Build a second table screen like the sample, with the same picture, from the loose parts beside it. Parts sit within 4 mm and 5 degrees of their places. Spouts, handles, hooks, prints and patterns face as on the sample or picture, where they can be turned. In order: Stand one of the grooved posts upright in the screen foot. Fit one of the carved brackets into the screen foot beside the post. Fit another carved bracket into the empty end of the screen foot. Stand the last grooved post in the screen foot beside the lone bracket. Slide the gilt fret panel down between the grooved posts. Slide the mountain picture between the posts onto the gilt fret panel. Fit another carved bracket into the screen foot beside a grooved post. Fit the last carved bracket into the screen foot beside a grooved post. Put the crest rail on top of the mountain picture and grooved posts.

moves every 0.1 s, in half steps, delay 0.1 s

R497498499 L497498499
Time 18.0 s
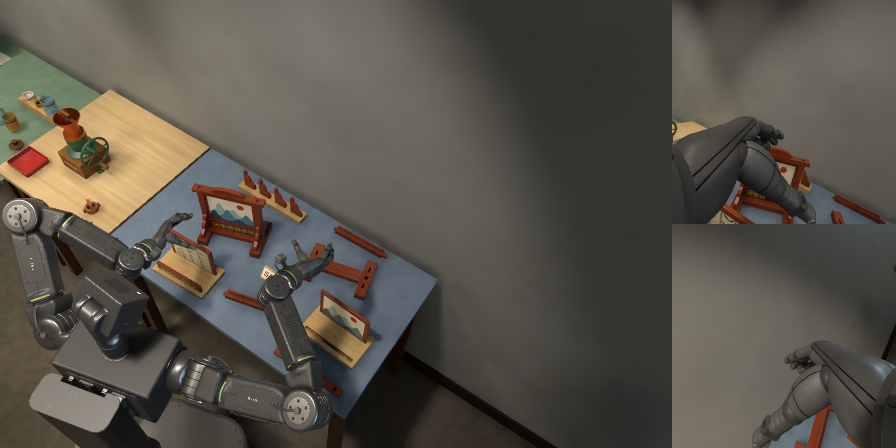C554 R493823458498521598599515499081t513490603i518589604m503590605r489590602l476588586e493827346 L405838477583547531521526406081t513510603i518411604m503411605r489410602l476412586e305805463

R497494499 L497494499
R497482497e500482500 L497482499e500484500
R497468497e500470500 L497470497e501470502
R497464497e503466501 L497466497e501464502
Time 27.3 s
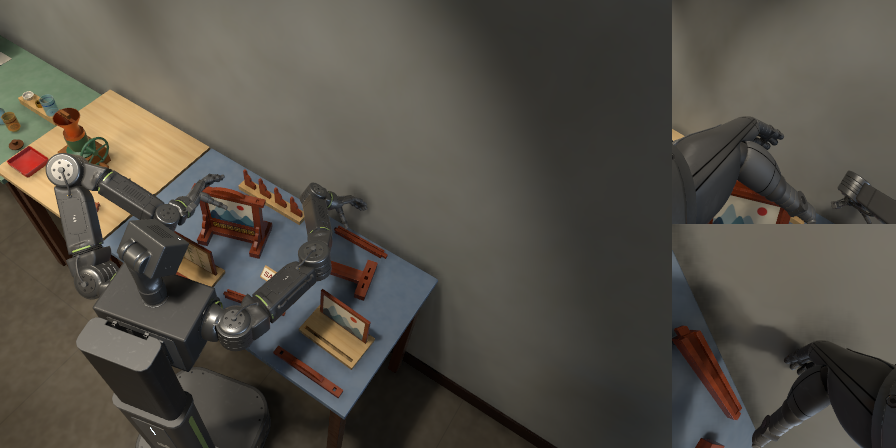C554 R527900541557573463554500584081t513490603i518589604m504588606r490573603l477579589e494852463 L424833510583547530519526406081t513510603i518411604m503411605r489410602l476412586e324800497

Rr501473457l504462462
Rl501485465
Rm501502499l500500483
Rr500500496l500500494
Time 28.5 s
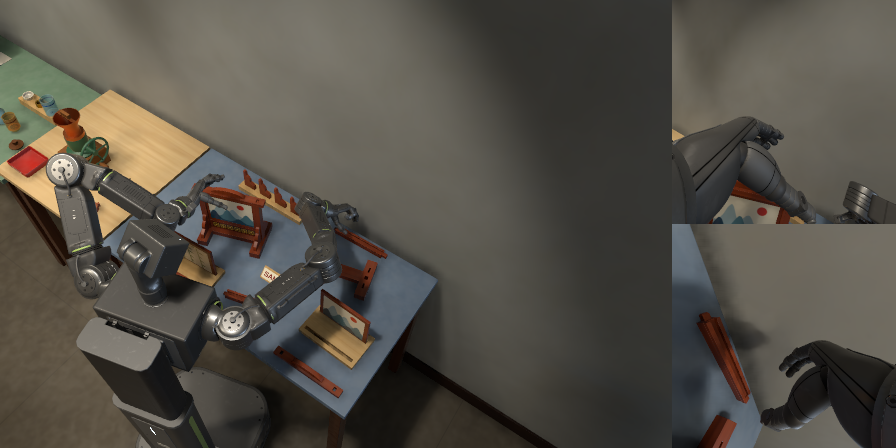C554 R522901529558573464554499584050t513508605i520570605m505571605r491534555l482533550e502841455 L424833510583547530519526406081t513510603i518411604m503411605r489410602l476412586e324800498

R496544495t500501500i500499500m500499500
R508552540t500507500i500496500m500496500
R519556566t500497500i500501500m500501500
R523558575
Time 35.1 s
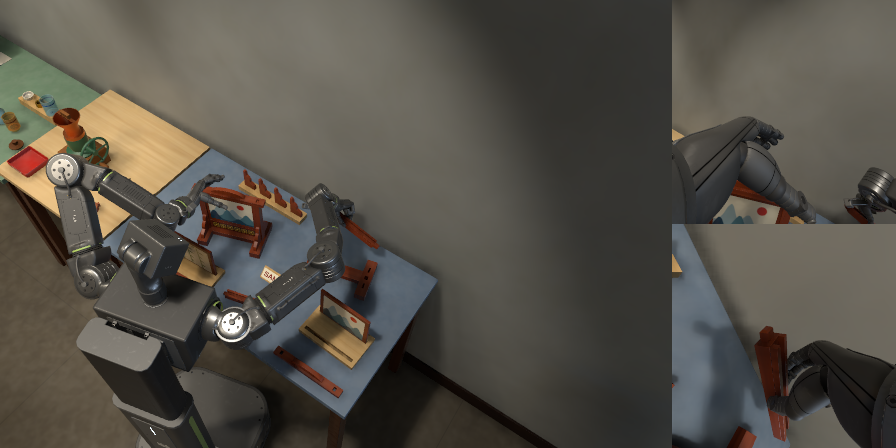C554 R519896533530591471545514588021t513523605i520556605m506556605r492535547l482535543e505837450 L424833510583547530519526405081t513510603i518411604m503411605r489410602l476412586e324800498

R466474467515498546500
R466480467516498548500
R466482467517500545500
R466484467517500545500
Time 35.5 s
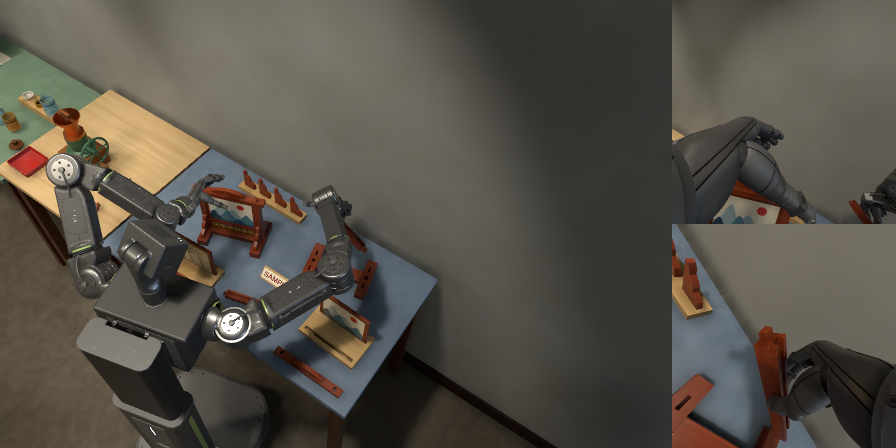C554 R512892529505598480539517591021t513523605i520556605m506556605r492535547l482535543e512838440 L424833510583547530519526405081t513510603i518411604m503411605r489410602l476412586e324800498

R466486467517500545500
R468488466518498547500
R468488466520498546500
R471486467521500545500
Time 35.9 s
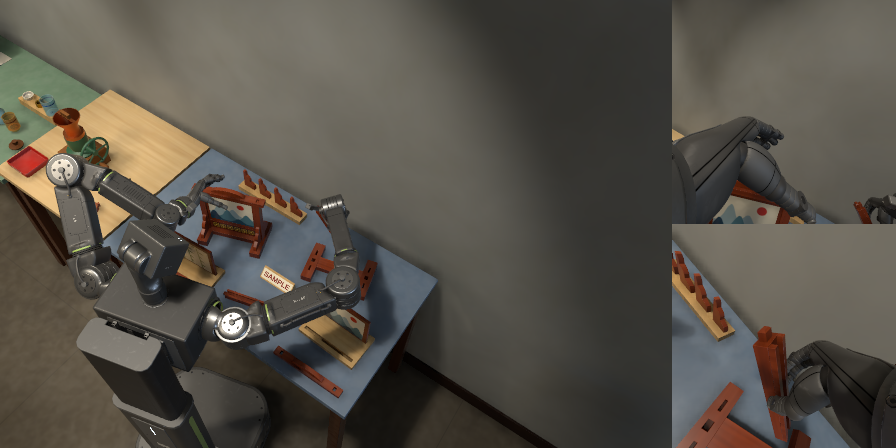C554 R506890524480597490534517592021t513523605i520556605m506556605r492535547l482535543e516841429 L424833510583547530519526405081t513510603i518411604m503411605r489410602l476412586e324800498

R473486466524502542500
R473486466526504541500
R472488464527504538500
R474488465527504538500
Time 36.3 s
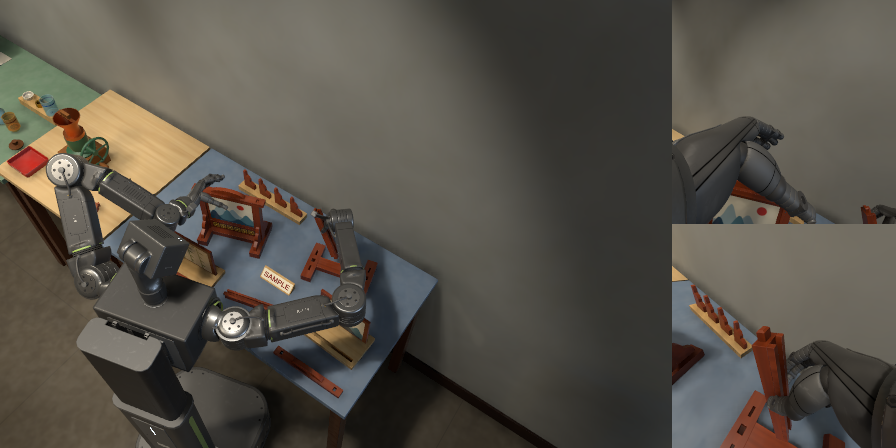C554 R501887519457590504532511594021t513523605i520556605m506556605r492535547l482535543e519845418 L424833510583547530519526405081t513510603i518411604m503411605r489410602l476412586e324800498

R474490465527504538500
R475492467526504537500
R478500473522506532500
R482506479519504524500
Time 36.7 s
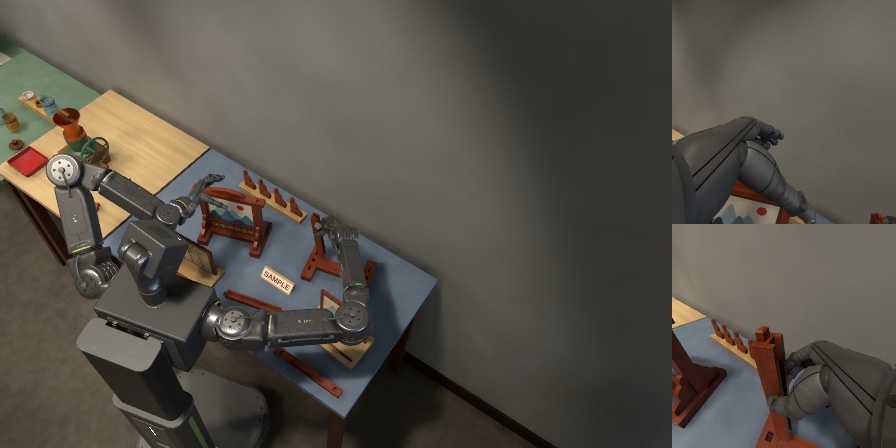C554 R496886514439577519532503595021t513523605i520556605m506556605r492535547l482535543e520849407 L424833510583547530519526405081t513510603i518411604m503411605r489410602l476412586e324800498

R487516486513502516500
R492520491
R496518495502500506500
R497514497
